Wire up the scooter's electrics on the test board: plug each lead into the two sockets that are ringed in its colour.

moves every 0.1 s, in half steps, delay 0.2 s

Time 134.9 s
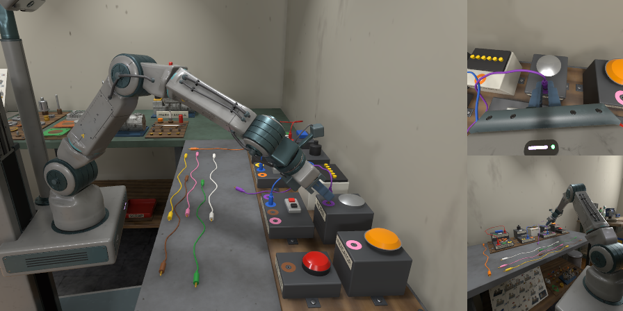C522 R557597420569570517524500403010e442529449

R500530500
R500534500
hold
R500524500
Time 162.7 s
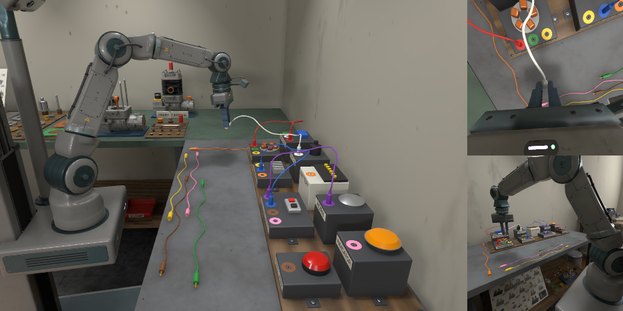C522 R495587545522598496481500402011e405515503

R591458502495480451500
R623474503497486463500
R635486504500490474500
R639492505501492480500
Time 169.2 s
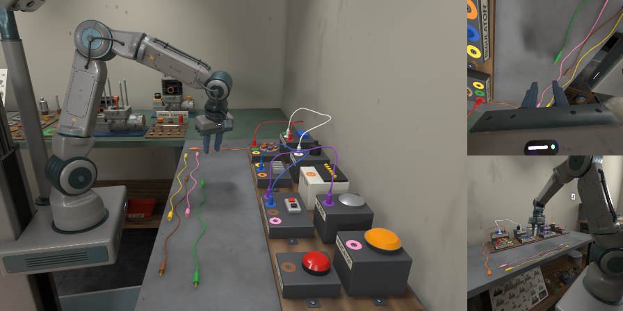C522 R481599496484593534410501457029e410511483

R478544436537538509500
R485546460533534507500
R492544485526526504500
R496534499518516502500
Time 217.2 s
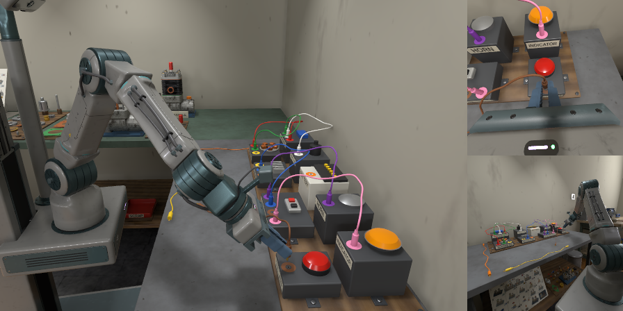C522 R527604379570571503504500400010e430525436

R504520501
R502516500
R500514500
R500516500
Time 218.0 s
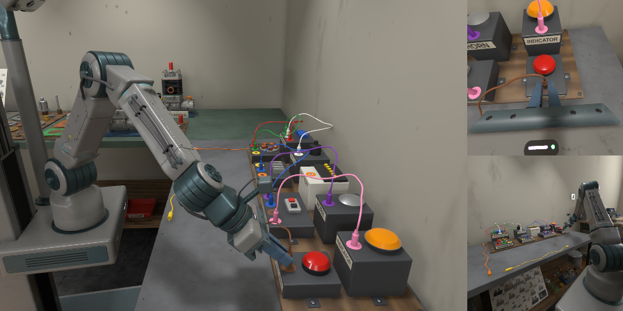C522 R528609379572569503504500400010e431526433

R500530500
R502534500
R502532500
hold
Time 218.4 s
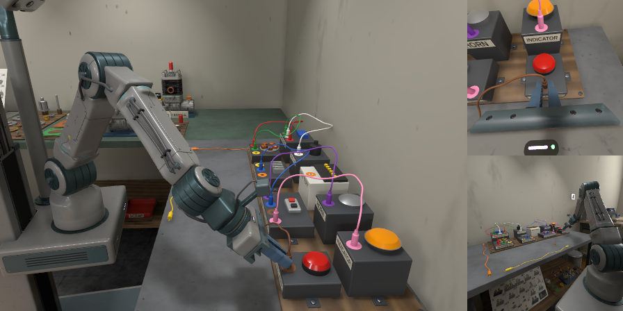C522 R528611379573568503504500400010e431527432

R500512500
R500500500
R500496502
hold
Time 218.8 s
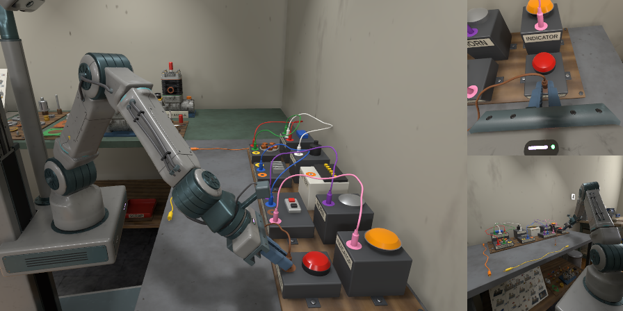C522 R528611379572569503504500400010e431527433

hold
R500496502500500500510
hold
hold
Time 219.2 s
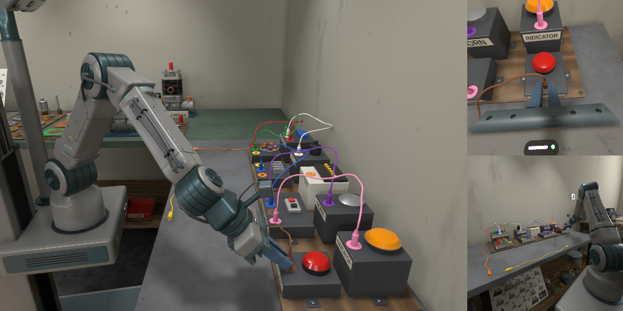C522 R528611379571570503504500400010e432527433

hold
R498500498
R488490498e497494508
R476478499
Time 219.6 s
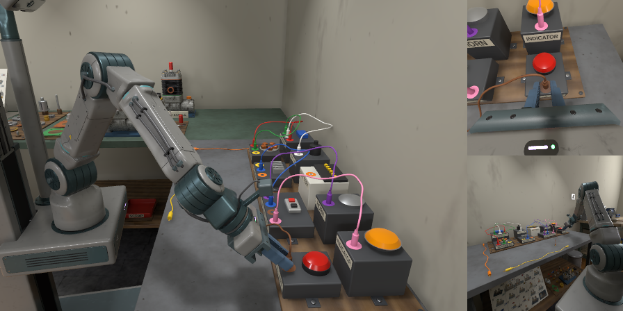C522 R528610379571570503504500400020e432526434

R454460500499504506500
R434450499500510516500
R417450503502518533500
R414458508502524545500
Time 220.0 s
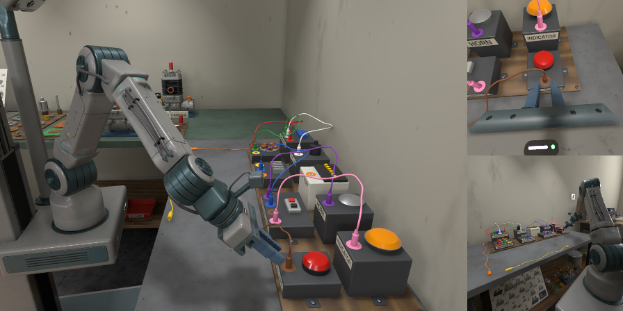C522 R519603379568573500501500400020e427521439

R424472526505528553500
R437486548507530553508
R454502572511530554500
R465512592513530554500
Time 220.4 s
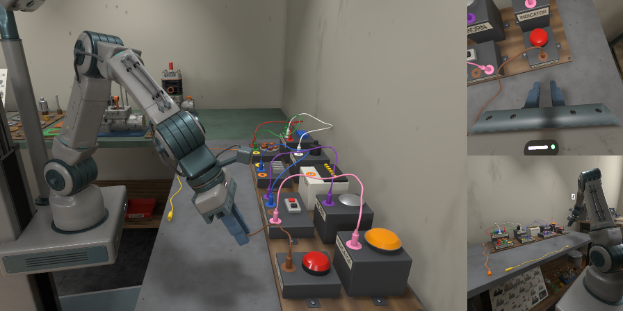C522 R504597384540591494483501401028e424516451

R474518601515530554500
R477520606517530553500e551524543
R477520606521530551500e554530536
R475520608525530550500
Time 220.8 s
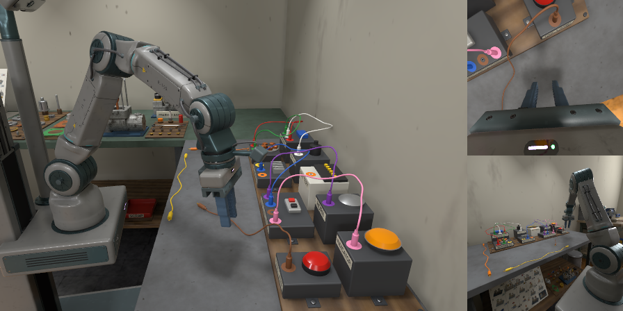C522 R497600403504600498463500407028e430519460

R475520608528530548500
R477520608530530546500
R477520608532528545500
R478522602533528543500
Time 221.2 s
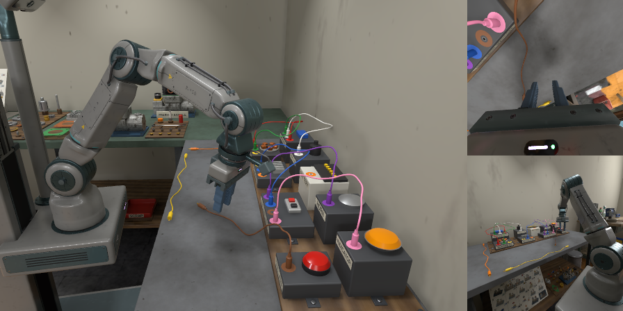C522 R492603425473595518444500417028e439525465

R480530588533526539500
R482540570532524535500
R486542544525518524500
R491534523516512514500
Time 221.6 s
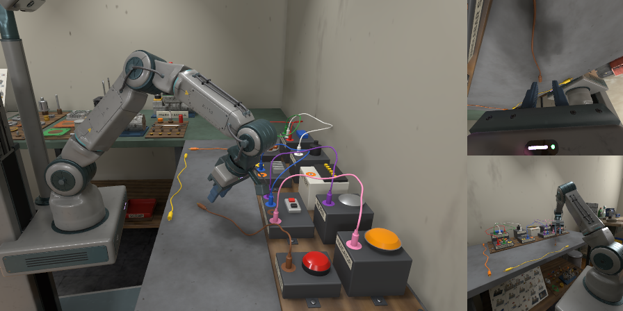C522 R488609442455578544430500429028e447531464

R497520508509506507500
hold
hold
hold
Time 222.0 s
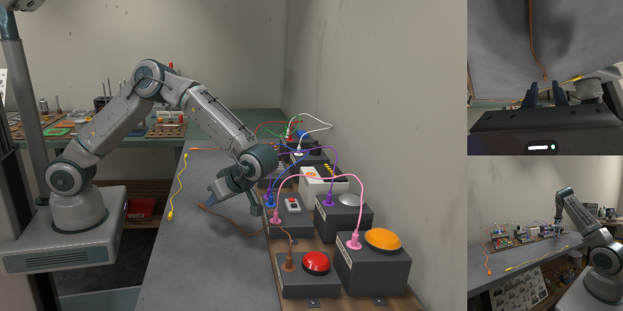C522 R487614445452571552426500433028e451535463

R486504514500500500491
R474512531e485484524
R459524549500502500500e477478533
R455534552
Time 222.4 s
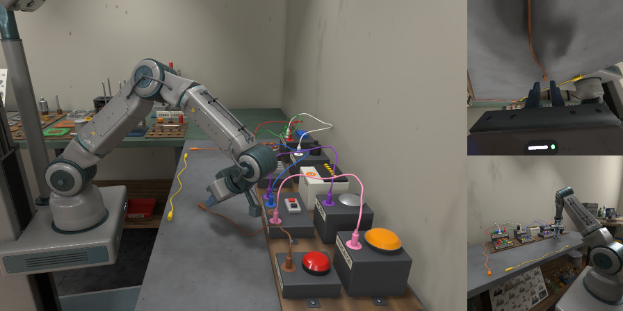C522 R484615448453571552426500433019e449533465

R464538540
R481534522
R495524507
R498512502
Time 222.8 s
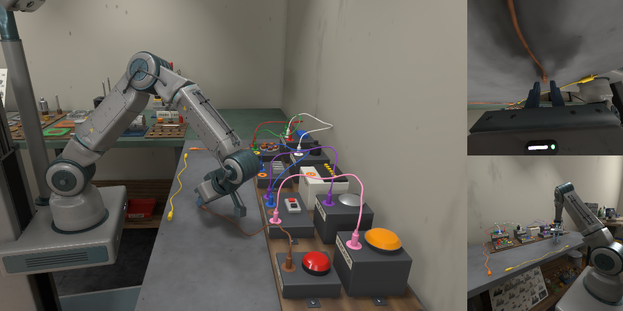C522 R477622456453571553425500434019e446531469

hold
hold
R502502498500500500481
hold
hold
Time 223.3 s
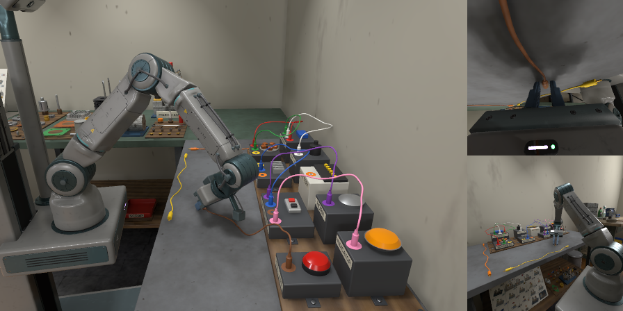C522 R477623456453571553425500434019e447531469

R500502500
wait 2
R500486500496498497500
R502468498493496493500
R505440493486488484500
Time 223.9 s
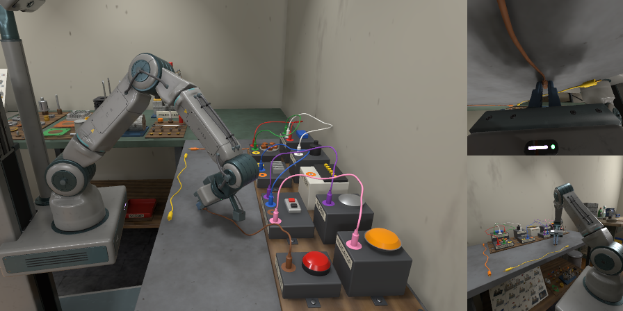C522 R477623456453571552425500433010e446531469

R512424484477480477500
R522426471470472468500
R529440462467468463500
R534458458469468459500
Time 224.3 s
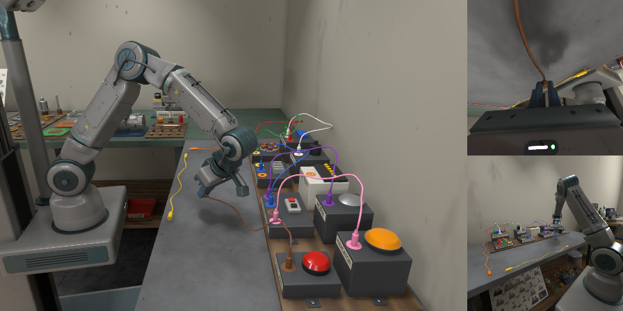C522 R480609453460584535435500424010e434521472

R536466458472466456500
R534478458474466454500
R534484458474468452500
R536490458478468451500
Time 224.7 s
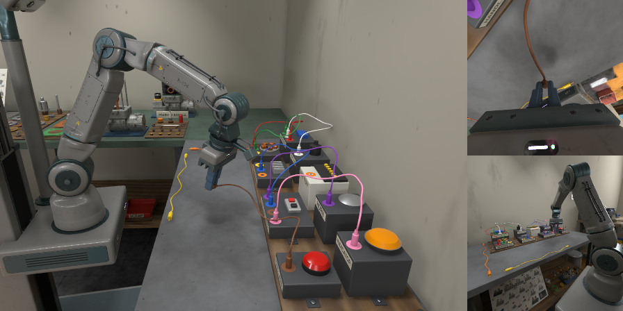C522 R487602445482598510454501411010e421514473

R536492458481466449500
R536490458485466449500
R536486460487468448500
R538482461491468446500
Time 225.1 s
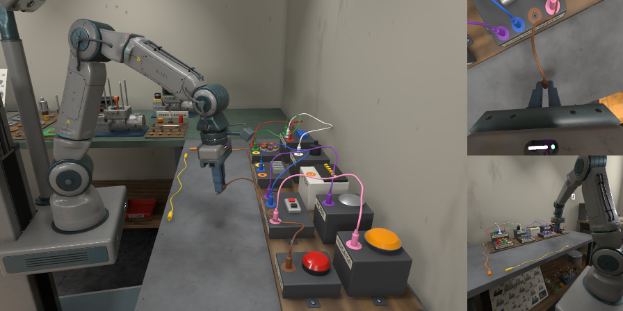C522 R494600436517599496477500403010e408509469

R545480466495466447500
R564486476497468449500
R586496488498470453500
R599512497499476460500
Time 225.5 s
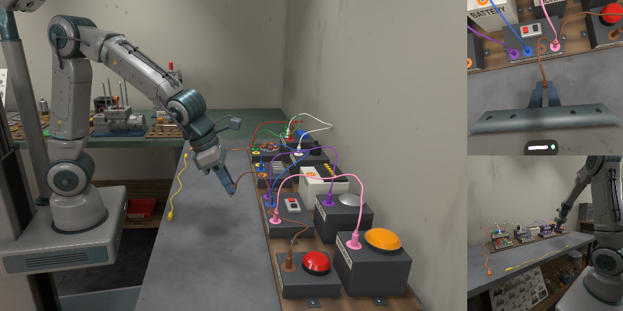C522 R504597430551586500500501400010e402507465

R602524506502482468500
R579532511503488480500
R551532511501492490500
R524522505501496494500
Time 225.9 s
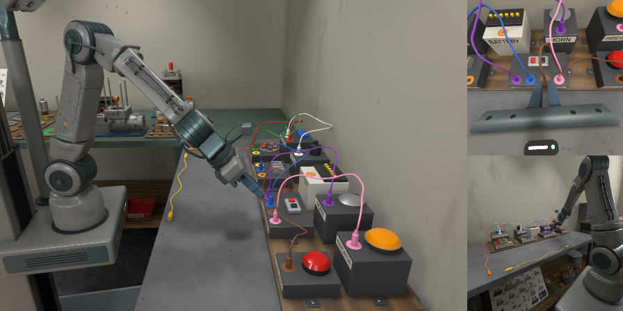C522 R522601430568573509513500401010e416512461

hold
hold
hold
hold
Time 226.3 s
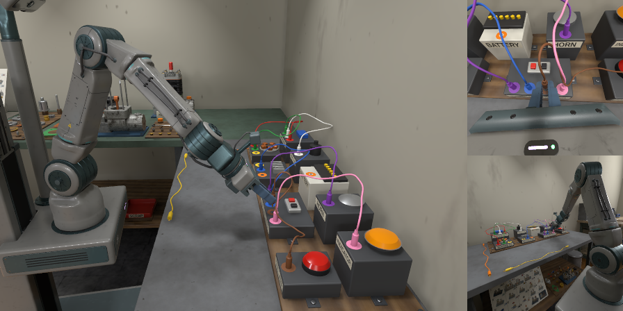C522 R525604430570571510514500401010e419513460

hold
R502508502500500498500
R504516501501500496500
R504520501
R502516498
R500516500
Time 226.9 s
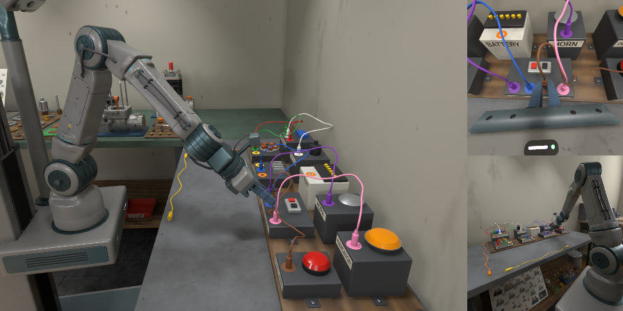C522 R526606430571570510514500401010e421514459

R500516500
R500518500
R500518500e514506504
R502522500
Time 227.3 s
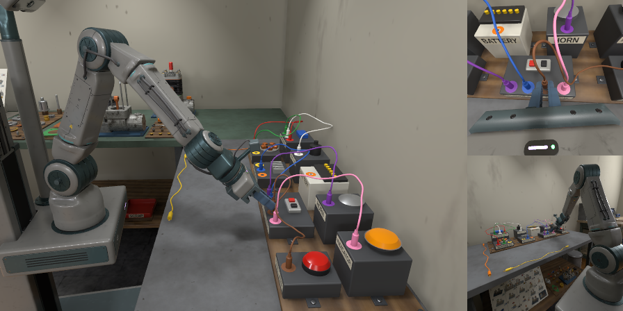C522 R526609430571569510514500401010e422515458

R502522502
R502526502
R502526502
hold
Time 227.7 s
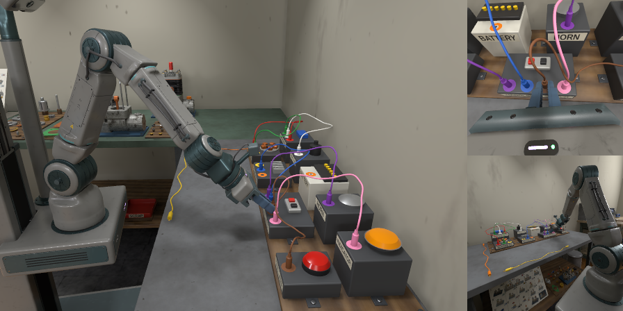C522 R526611430572569510514500401010e424515459

R502524502
R500512502
R500500502
R500496502
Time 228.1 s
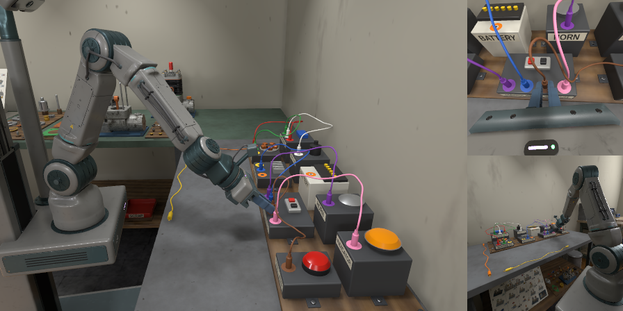C522 R526611430573568510514499401010e423515459

hold
hold
R500496502500500500510
hold
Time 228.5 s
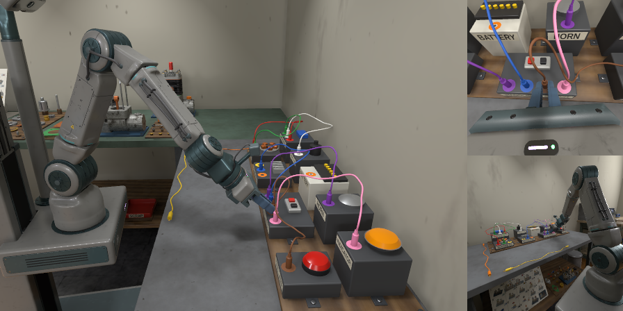C522 R526611430571570510514500401010e423515459

hold
hold
hold
hold
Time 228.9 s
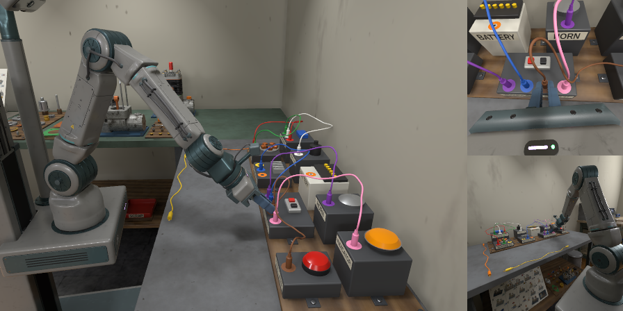C522 R526611430571570509514499401010e423515459

R496498497
R486490496
R472476496
R448458493499510508500
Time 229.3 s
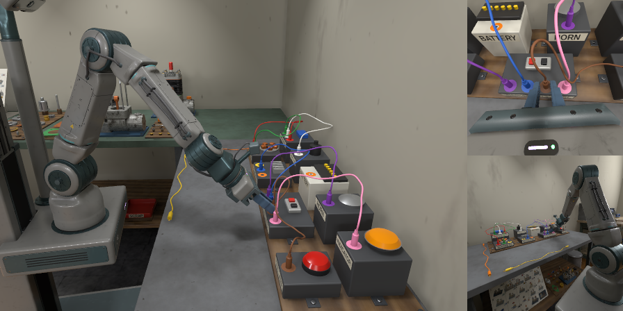C522 R525610430571570510514500401020e422514459

R433450491500520518500
R430456495500526526500
R438470496502530531500
R445478503502532533500
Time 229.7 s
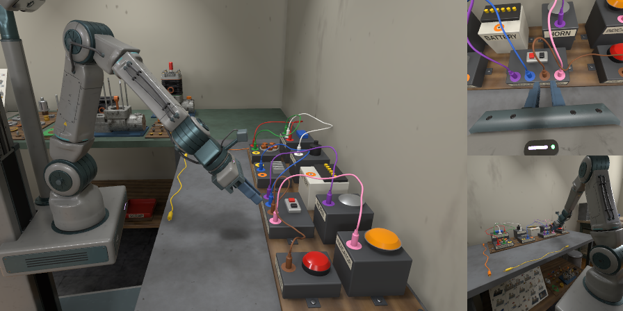C522 R513601429564577502503500400020e409509463

R445482521504536533500
R444490541505536535500
R440496567507540537508
R439504595511542538500
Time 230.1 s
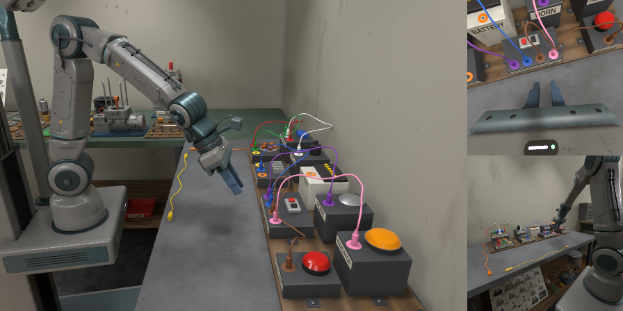C522 R502597433545589492480501402020e401507467

R437510619513544538500e493498525
R440514631517544539500
R441514637521542537500
R439514637523542535500
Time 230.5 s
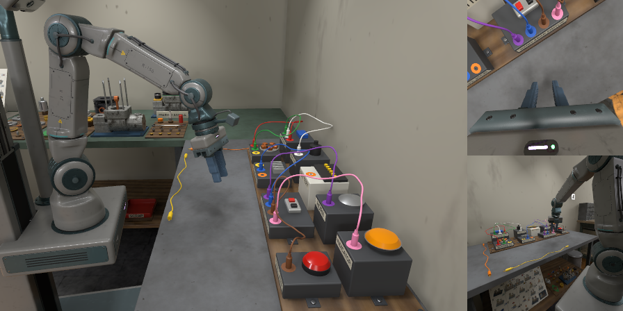C522 R489598455518598491452500412028e398506472

R439514639528542534500
R438516643530544532500
R438516643532544531500
R438514641535542527500
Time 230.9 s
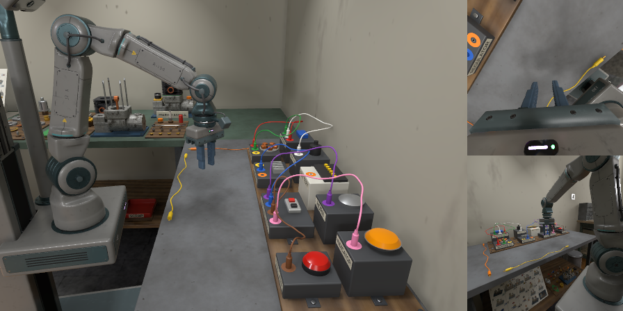C522 R477601482495600506428501431028e399507476

R440514641537542523500
R440512641537542521500
R440514641540542520500
R443514638540542516500
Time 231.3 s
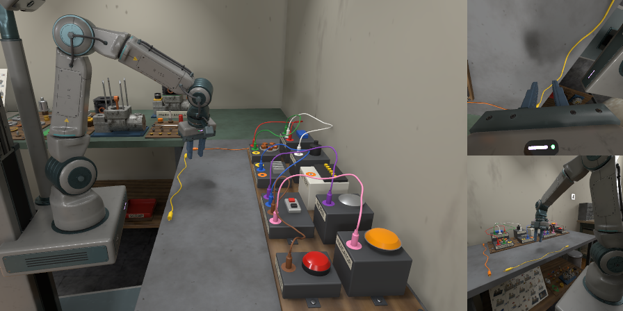C522 R465604510484593532411500455028e398507477

R449520624541542512500
R457528607541540510500
R471536579535536507500
R486538546526528504500
